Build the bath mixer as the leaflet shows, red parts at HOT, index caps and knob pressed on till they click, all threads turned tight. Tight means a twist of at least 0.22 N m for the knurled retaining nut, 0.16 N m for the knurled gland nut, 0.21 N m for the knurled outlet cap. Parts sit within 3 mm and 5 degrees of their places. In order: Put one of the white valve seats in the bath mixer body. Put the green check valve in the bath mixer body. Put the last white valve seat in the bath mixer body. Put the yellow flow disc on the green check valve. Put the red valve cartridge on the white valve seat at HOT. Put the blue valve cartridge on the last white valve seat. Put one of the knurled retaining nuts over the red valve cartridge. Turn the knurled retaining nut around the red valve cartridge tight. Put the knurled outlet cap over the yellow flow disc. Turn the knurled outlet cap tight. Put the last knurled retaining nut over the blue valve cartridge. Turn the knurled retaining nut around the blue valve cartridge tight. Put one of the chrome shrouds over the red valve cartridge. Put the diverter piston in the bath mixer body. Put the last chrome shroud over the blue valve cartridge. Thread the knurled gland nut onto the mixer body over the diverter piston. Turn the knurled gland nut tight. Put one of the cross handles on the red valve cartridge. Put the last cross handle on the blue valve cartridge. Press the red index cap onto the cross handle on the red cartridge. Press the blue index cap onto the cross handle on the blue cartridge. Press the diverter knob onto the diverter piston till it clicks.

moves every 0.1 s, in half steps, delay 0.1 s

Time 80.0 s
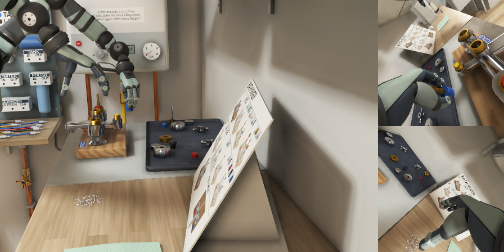C515 R438546501500600500599500515081t513490603i518589604m503590605r489590602e387488439 L447578609501600500449500586019t513477604i520445605m505445605r492465547e386484622

L442458394498486502500
L442462396498484502500
L446468398500484500500
L452486412500488500500e468474428
L462508430498492500500
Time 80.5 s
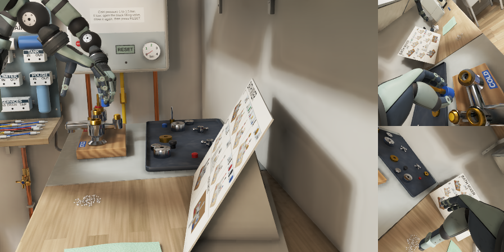C515 R438546501500600500599500515081t513490603i518589604m503590605r489590602e387488439 L432568580500600501437500578019t513477604i520445605m505445605r492464547e372468602

L478528458498494500500
L490538484
L496528498
hold
hold
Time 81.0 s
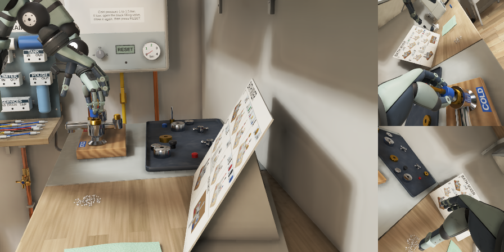C515 R439546501500600500599500515081t513490603i518589604m503590605r489590602e387488439 L427574570500600500434500575019t513477604i520445605m505445605r492464547e374468594

hold
hold
hold
hold
hold
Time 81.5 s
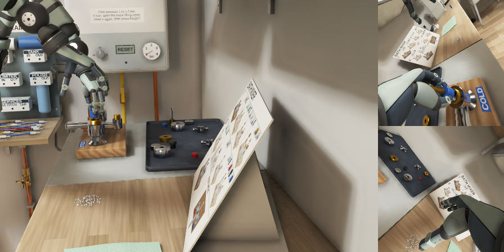C515 R438546501501600500599499515081t513490603i518589604m503590605r489590602e387488439 L427574570500600500434500575019t513477604i520445605m505445605r492464547e375468594

L498500504
L498500506
hold
hold
hold
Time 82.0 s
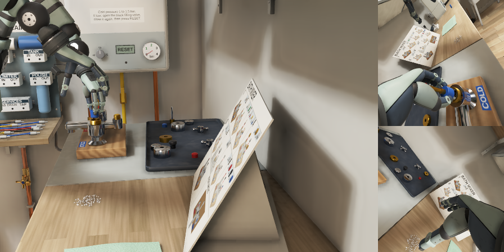C515 R438546501500600500599499515081t513490603i518589604m503590605r489590602e387488439 L427574570500600500434500575019t513477604i520445605m505445605r492464547e375468595

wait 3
L498500500
L500500500
L500502500
L498506500
L498510502
L498510502
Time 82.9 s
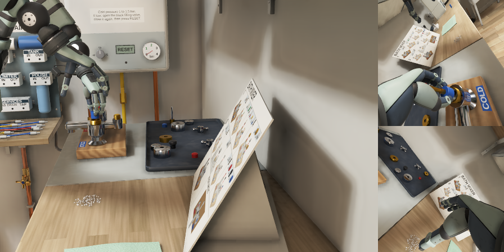C515 R438546501500600500599499515081t513490603i518589604m503590605r489590602e387488439 L428575570500600500434500575019t513477604i520445605m505445605r492464547e376469595

L498508502
L498508500
L496508500
L498508502
L498506502
